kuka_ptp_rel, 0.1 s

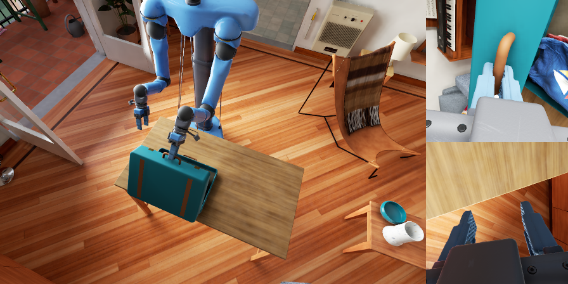R joints -6 -1 128 5 -98 -84, 492 -153 160, 47 14 -87, 88 0 47, 60. L joints -4 30 111 -3 -93 -87, 689 184 341, 75 -1 -66, -66 0 -75, 12. Torso joints 674. Base. Camera 1097 530 1310, -50 -17 -85, -39 92 4

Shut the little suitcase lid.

R: PTP_REL {A1 -0.06, A2 0.00, A3 0.02, A4 -0.05, A5 -0.01, A6 0.04}
L: PTP_REL {A1 0.11, A2 -2.75, A3 2.72, A4 0.23, A5 1.05, A6 0.15}
L: GRIP(8.9)
